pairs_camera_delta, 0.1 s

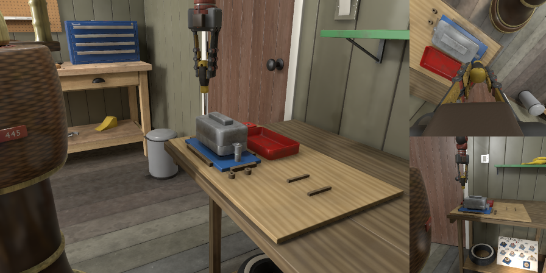R 0 -205 923, 0 94 35, -89 -16 43, 31. Base. Camera 377, 0 -94 -34

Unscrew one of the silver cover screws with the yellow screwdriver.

position x=+0 y=+5 z=+2 rotation rx=+0.1 ry=+2.4 rz=+0.9 grip=-9 | base forward=+0 left=+0 turn_left=+0.0
